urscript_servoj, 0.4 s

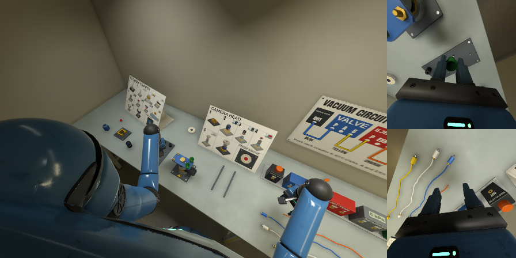R joints 10 3 110 0 -113 35, 436 -278 162, 0 0 -100, 71 70 0, 54. L joints 31 8 93 0 -101 11, 430 425 109, 0 0 -100, -67 74 0, 26. Torso joints 845. Base. Camera 99 33 916, 57 28 -77, 44 -90 0
servoj([0.1724, 0.0469, 1.9173, -0.0009, -1.9644, 0.6191]) # right
rq_move(110) # right
servoj([0.5387, 0.1458, 1.6257, -0.0016, -1.7700, 0.1995]) # left
rq_move(184) # left
set_torso([0.845])
set_base([0.000, 0.000, 0.0000])

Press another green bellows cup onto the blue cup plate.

servoj([0.3254, 0.1480, 1.7800, 0.0021, -1.9288, 0.0491]) # left
rq_move(254) # left
set_base([0.000, 0.000, 0.0002])
